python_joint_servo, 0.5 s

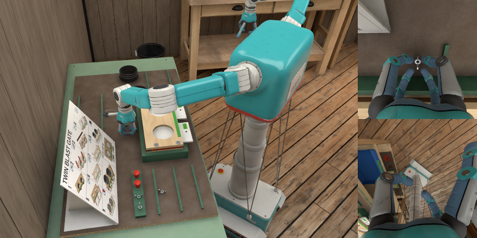R joints 26 107 -19 134 -73 83 51, 288 -399 213, 0 0 -100, -99 11 0, 27, tips 0 -20 111, 96 0 108, 0 21 111, -95 0 110. L joints 66 79 -88 88 -84 64 18, 450 485 40, -1 1 -100, 100 -5 -1, 26, tips 0 20 123, 19 0 123, 0 -20 123, -20 0 123. Torso joints 482. Base. Camera -357 1322 1135, 40 -63 -67, -84 -55 2
right.servo_j([0.459, 1.868, -0.335, 2.338, -1.278, 1.441, 0.884])
right.gripper.move(0.027)
right.move_thumb(0.000, -0.020, 0.111)
right.move_index(0.096, 0.000, 0.108)
right.move_middle(0.000, 0.021, 0.111)
right.move_ring(-0.095, 0.000, 0.110)
left.servo_j([1.156, 1.383, -1.528, 1.537, -1.475, 1.114, 0.323])
left.gripper.move(0.026)
left.move_thumb(0.000, 0.020, 0.123)
left.move_index(0.019, 0.000, 0.123)
left.move_middle(0.000, -0.020, 0.123)
left.move_ring(-0.020, 0.000, 0.123)
torso.move(0.482)
base.move(0.000, 0.000, 0.000)

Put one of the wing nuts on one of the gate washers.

right.move_thumb(0.000, -0.021, 0.111)
right.move_index(0.096, 0.000, 0.109)
right.move_middle(0.000, 0.020, 0.111)
right.move_ring(-0.097, 0.000, 0.108)
left.servo_j([1.141, 1.366, -1.531, 1.519, -1.481, 1.098, 0.312])
left.move_index(0.020, 0.000, 0.123)
